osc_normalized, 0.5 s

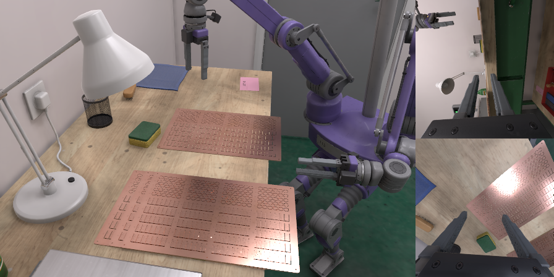R 520 -248 165, 0 0 -100, 0 100 0, 80. L 442 155 3, 71 -71 0, 0 0 -100, 26. Camera 1077 604 588, -48 -68 -56, -82 58 0

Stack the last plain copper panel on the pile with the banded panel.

[0.000, 0.000, 0.000, 0.000, 0.000, 0.000, -1.00, -0.416, -0.586, -0.004, 0.000, 0.000, 0.000, 0.35]
